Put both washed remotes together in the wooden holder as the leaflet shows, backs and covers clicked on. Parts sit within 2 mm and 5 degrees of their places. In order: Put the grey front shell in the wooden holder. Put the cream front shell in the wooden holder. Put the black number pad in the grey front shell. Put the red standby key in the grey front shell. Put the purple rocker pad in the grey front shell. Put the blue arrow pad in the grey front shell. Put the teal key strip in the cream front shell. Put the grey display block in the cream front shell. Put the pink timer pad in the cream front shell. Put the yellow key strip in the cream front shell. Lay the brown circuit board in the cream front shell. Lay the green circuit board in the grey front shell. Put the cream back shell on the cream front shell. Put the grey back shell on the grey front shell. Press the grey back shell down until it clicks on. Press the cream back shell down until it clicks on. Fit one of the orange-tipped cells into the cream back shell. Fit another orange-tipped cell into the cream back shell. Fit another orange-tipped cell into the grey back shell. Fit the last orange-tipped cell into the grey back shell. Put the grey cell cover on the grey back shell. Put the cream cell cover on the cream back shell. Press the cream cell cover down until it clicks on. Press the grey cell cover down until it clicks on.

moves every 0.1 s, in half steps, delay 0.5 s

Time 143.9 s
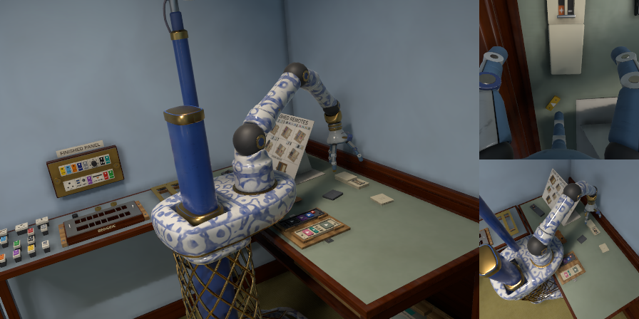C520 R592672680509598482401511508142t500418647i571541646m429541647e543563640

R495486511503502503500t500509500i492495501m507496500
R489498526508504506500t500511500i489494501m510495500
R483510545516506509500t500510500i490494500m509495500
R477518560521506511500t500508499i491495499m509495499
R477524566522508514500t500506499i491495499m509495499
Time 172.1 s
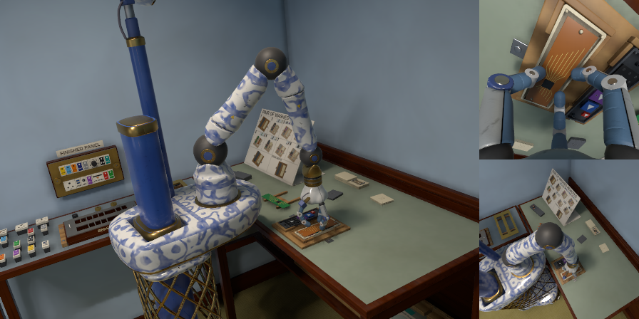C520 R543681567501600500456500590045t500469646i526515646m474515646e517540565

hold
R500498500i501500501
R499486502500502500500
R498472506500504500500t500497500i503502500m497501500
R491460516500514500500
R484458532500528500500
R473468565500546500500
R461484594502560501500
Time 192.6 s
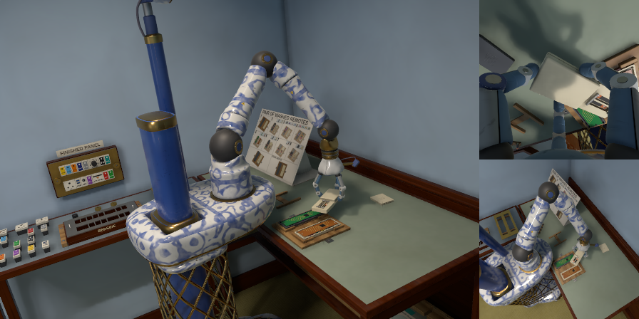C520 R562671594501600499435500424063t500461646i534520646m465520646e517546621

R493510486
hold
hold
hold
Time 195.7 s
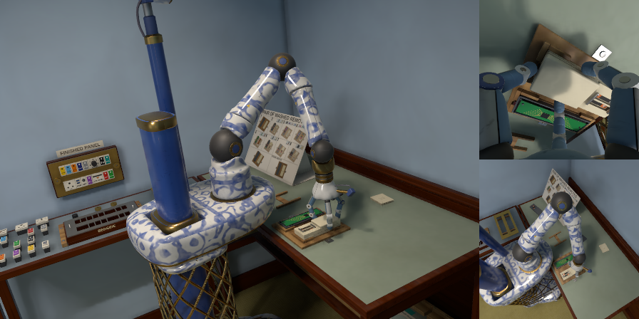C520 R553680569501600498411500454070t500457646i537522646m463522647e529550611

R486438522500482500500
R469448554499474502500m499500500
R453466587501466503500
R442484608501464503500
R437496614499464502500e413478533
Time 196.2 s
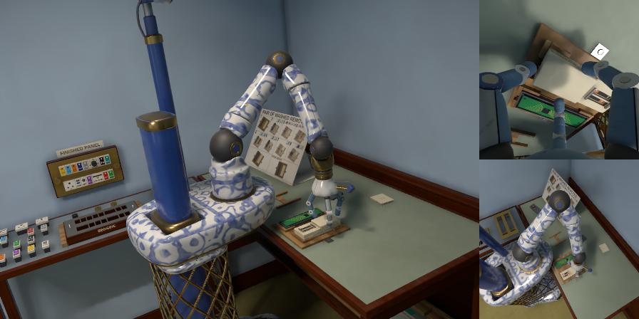C520 R553674570502600498412501452073t500455646i538522646m462522647e524545611

R436500616499464502500e414486534
R435500618501464503500e417490526
R435500618501464503500e420494521
R436500616502464501500e421498519
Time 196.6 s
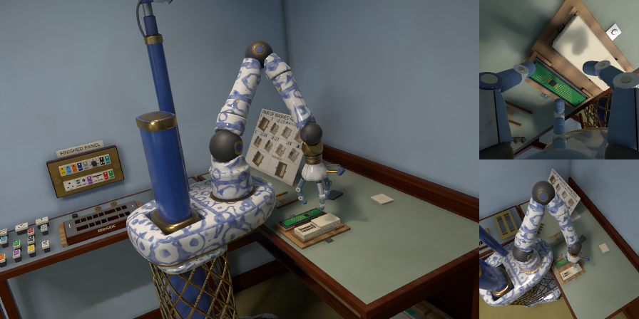C520 R544665586501600499425500433074t500455646i539522646m462522647e506536615

R436500616502464501500
R435500618501464503500
R435498618501464503500
R433498617502464501500
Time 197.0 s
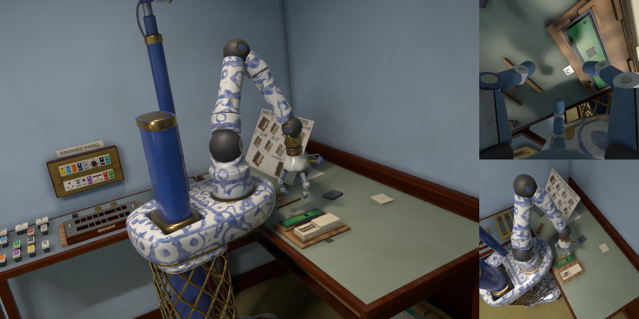C520 R530666611501600498445499416074t500455646i539522646m462522647e487533622

R433498617504464502500
R433500619504464502500
R433500619502464501500
R432498617502464501500
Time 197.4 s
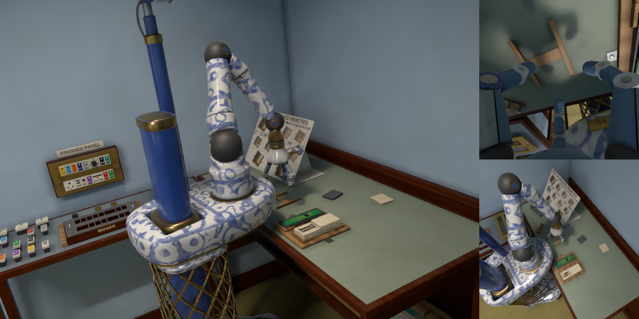C520 R517666636501600498469498405074t500455646i539522646m461522647e471535626

R432498617501464503500
R432500617501464503500e460540529
R430500616502464501500
R427498617504464502500
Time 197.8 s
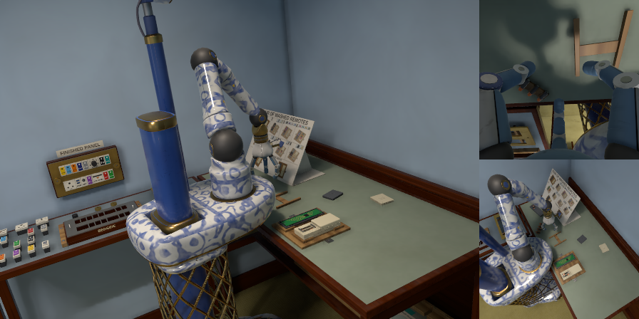C520 R502666660501600499495499400074t500455646i539522646m461522647e458540630

R430498616504464502500
R432500617502466501500
R430504616502464501500
R434510611504462502500
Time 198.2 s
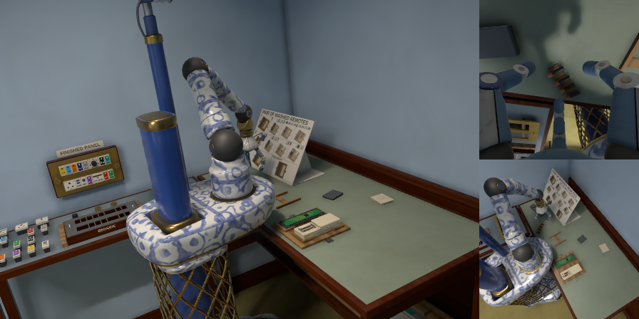C520 R487666685501600498521498402074t500455646i539522646m461522647e449548636

R446524592503464503500
R460538570501468503500
R477538545502476501500
R490528524504484502500
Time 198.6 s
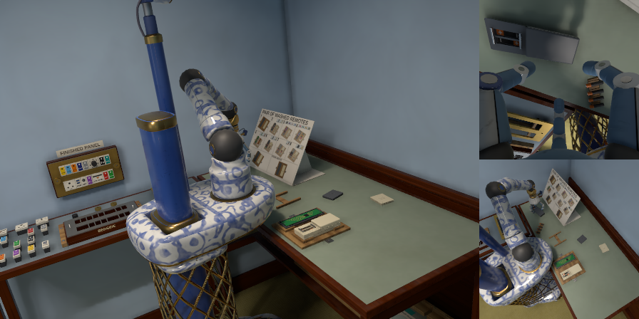C520 R471666709502600499546498411074t500455646i539522646m461522647e446560643

R500514511
R503506503
hold
hold
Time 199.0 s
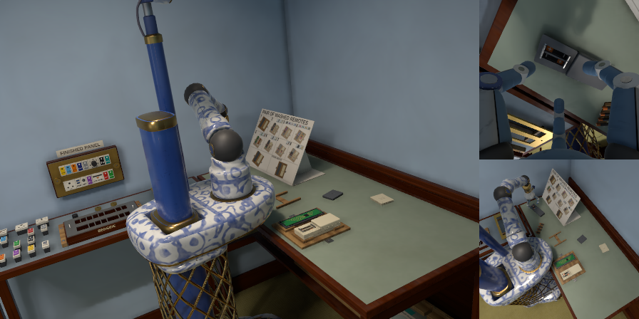C520 R461672724501600499565498424074t500455646i539522646m461522647e447574651

hold
hold
R504512502
R505526504
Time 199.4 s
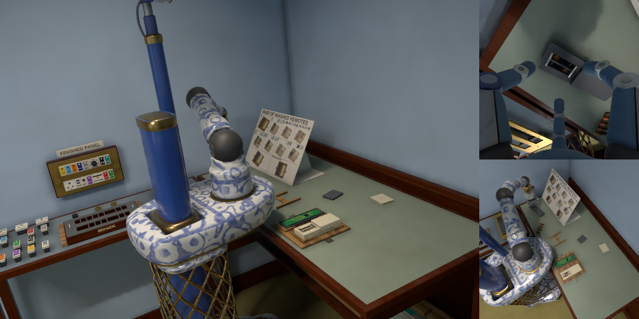C520 R461674725500600500567500426074t500455646i539522646m461522647e448576652

R504542506
R504548506
R503542503500500500500
R502530501
R500514500
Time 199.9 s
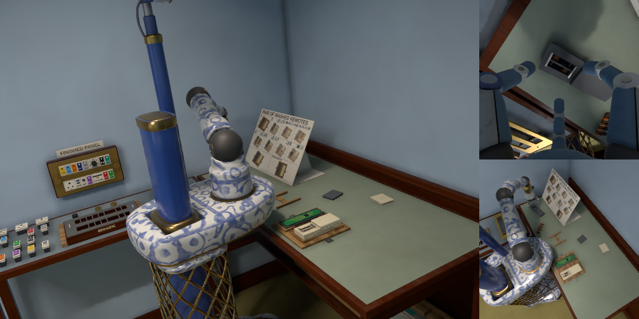C520 R462676725500600500567500426074t500455646i539522646m461522647e448578653

hold
R500500500
Rt500503500i498499500m502499500
Rt500508500i493496500m507496500
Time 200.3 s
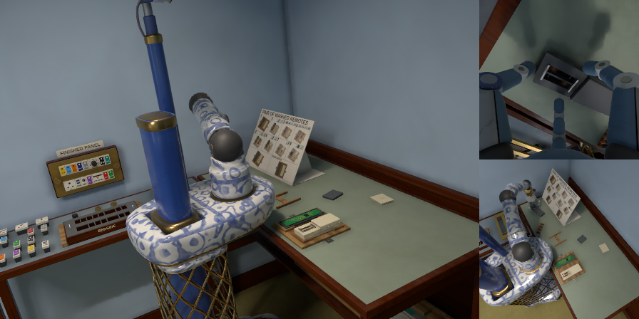C520 R462685726500600500567500426074t500455646i539522646m461522647e449584655

Rt500506500i496498500m504498500
Ri494497499m506497499
Rt500507499i490494498m510494498
Rt500509498i488493497m512493497
hold
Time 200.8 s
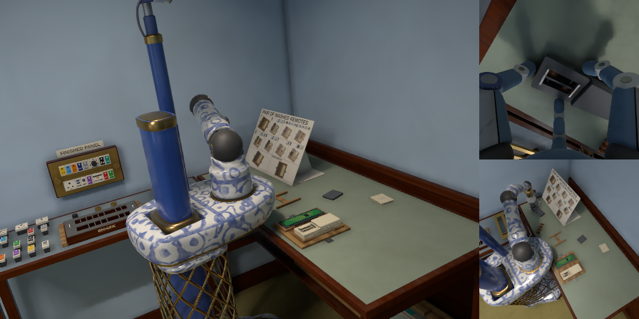C520 R462686726500600500567500426069t500458647i537521646m463521647e449584655

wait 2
R500498500
R500496500m511495497
R500494500
R500494500e494502500
R500488500
R501484498
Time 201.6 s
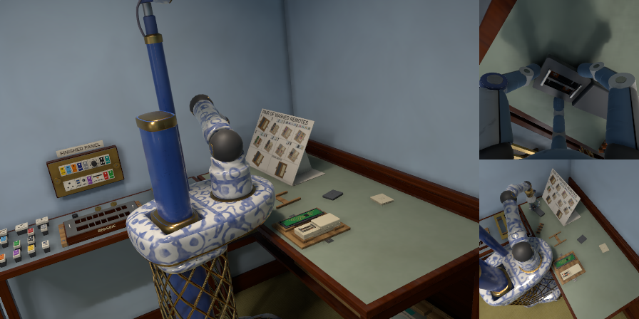C520 R462686726500600500567500426059t500463646i533518646m467518646e449584655

R503480499
R501480498
hold
R500494500
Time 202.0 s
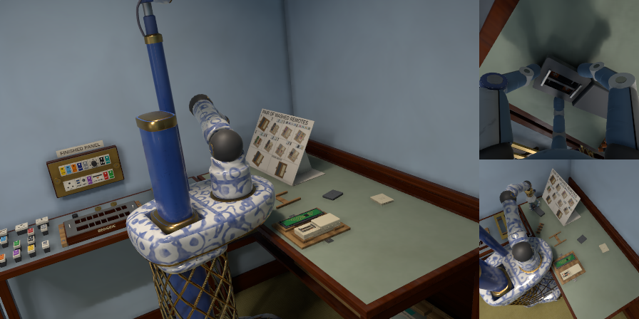C520 R462685726500600500567500426059t500463646i533518646m468519646e449584654

Ri489496497
hold
R500496500
R501486498
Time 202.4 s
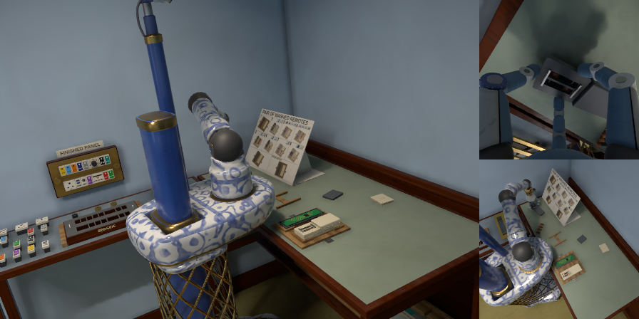C520 R462681726500600500567500426059t500463646i533518646m468519646e448581654

R502468494500496500500
R511444479498492499500
R526428459498488499500
R547442424500480500500
R564468394500472500500
